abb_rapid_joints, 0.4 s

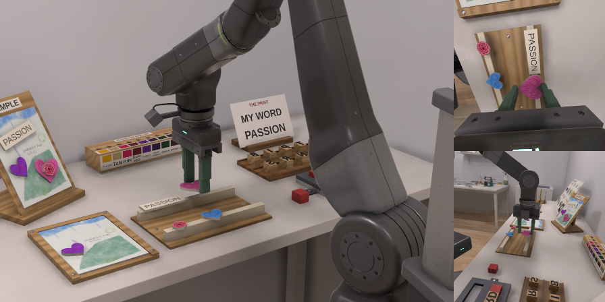R joints -27 32 90 0 58 102, 506 152 64, 0 0 -100, 97 25 0, 48. Torso joints 349. Camera -733 503 603, 89 -30 -35, -31 -95 1
MoveAbsJ [-26.9,32.1,89.8,-0.3,58.1,102.5], vmax, fine, tool0;
g_MoveTo 47.5;
Set_torso [349.1];

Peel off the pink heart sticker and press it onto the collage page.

MoveAbsJ [-39.3,30.2,91.9,0.0,58.1,119.4], vmax, fine, tool0;
g_MoveTo 37.8;
